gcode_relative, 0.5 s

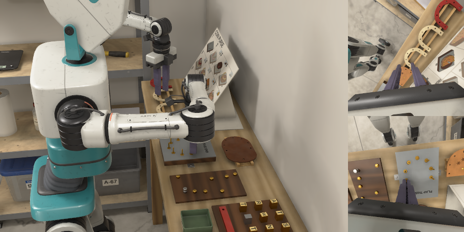R 422 -7 46, 0 0 -100, 31 95 0, 3. L 366 297 126, 0 0 -100, 77 63 0, 34. Base. Camera 102 -1215 957, 17 83 -53, 98 -20 0

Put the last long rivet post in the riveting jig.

T1 G91 G1 X0.0 Y0.1 Z-0.9 A0.0 B0.0 C0.0 S16.6
